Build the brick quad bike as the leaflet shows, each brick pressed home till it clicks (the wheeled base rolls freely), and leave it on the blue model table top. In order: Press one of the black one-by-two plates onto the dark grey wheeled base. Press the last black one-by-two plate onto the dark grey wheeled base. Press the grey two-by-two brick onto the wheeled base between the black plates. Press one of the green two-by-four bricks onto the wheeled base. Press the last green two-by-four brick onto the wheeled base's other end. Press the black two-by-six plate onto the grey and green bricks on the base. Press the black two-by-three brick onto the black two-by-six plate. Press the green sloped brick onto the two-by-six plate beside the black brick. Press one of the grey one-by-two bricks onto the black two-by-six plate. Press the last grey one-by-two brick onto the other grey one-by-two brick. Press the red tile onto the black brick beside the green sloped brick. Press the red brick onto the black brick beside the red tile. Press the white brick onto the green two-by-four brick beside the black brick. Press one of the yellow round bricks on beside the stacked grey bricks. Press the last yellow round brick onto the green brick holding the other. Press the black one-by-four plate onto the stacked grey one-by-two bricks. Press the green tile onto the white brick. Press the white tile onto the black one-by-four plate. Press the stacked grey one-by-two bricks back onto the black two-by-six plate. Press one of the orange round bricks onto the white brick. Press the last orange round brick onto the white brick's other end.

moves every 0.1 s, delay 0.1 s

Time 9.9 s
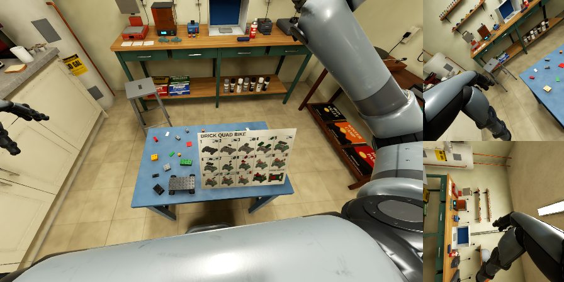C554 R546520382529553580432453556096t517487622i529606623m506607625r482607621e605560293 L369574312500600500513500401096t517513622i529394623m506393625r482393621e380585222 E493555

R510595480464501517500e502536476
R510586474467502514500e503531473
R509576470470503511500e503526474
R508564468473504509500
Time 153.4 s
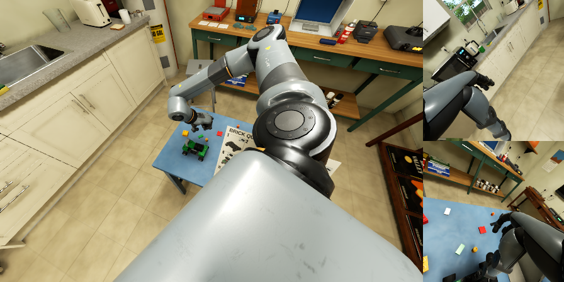C557 R489642362500600500592500539029t517515609i527578610m506544574r487540567e537543351 L347573214500600500572500431096t517513622i529394623m506393625r482393621e413584151 E454558

R537510523500528500500t500506499i499496499m500500498r500500498
R532520520500528500500t500501499i500498499m500500501r500501500
R526529516500528500500i500500499m500500501r500500501
R518537511500528500500t500498500r500500501
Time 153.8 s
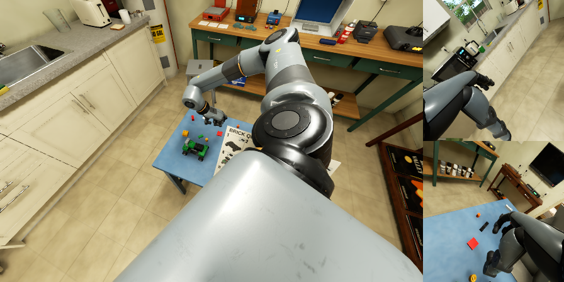C557 R503645371500600500600500503025t517518608i527575609m506544574r487540566e544545350 L347573214500600500572500431096t517513622i529394623m506393625r482393621e412584152 E454558

R511539507500526500500e487526500
R506535503500520500500
R502528501500513500500
R501519500500506500500
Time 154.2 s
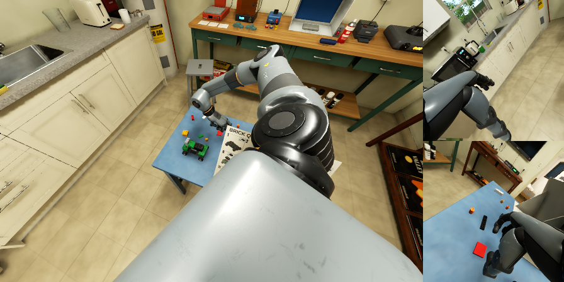C557 R511662375501600500592499461027t517517608i527576609m506544575r487540567e539555350 L347573214500600500572500431096t517513622i529394623m506393625r482393621e412584151 E454558

R500511500
R500506500501500501500
R500504500
R500502500
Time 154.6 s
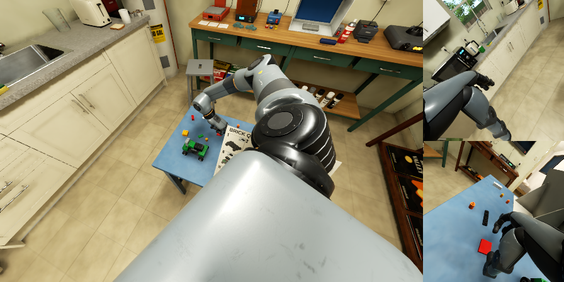C557 R511668375500600500589500455027t517517608i527576609m506544575r487540567e537560349 L347573214500600500572500431096t517513622i529394623m506393625r482393621e412584152 E454558

hold
hold
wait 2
R500508500
R500516500499499500500
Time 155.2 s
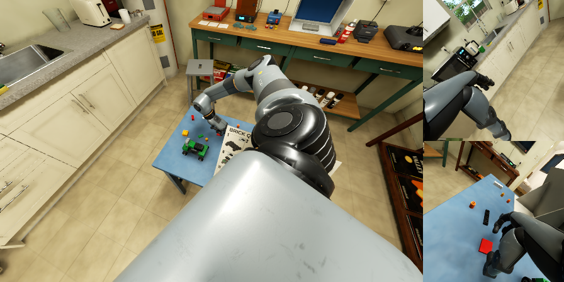C557 R511668375500600500590500455027t517517608i527576609m506544575r487540567e537560349 L347573214500600500572500431096t517513622i529394623m506393625r482393621e412584152 E454558

R499518499
R499514500
R500509500
R501505499
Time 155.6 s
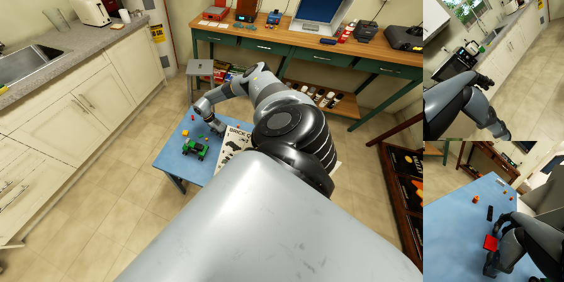C557 R511675375500600499590500456027t517517608i527576609m506544575r487540567e534565348 L347573214500600500572500431096t517513622i529394623m506393625r482393621e412584151 E454558

hold
R500500500
hold
hold
Rt500505500i500495500
